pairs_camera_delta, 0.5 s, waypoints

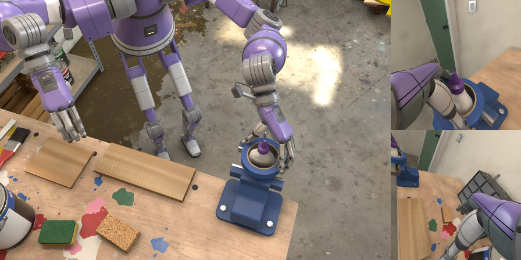R -298 -32 811, 7 56 83, 40 74 -54, 96, tips 15 -12 123, 21 106 124, 4 106 125, -13 107 122. L 178 67 851, -22 77 59, -72 -54 43, 96, tips 14 16 121, 21 -108 123, 4 -106 125, -13 -101 122. Camera 1793, -7 -56 -83

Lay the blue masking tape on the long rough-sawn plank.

R: position x=+0 y=+0 z=+0 | L: position x=-17 y=-66 z=-94 rotation rx=+0.0 ry=+0.0 rz=+0.1 grip=-4 thumb thumb_x=+1 thumb_y=-26 thumb_z=+6 index index_x=-1 index_y=+15 index_z=+4 middle middle_x=+0 middle_y=+8 middle_z=+1 ring ring_x=+1 ring_y=+4 ring_z=+1
